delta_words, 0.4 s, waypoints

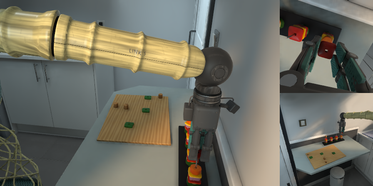R 159 385 465, 0 100 1, -15 1 -99, 33. Camera 525, 0 43 90, 100 -1 0

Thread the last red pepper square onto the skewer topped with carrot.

R down 30 tipaway 0 close 2
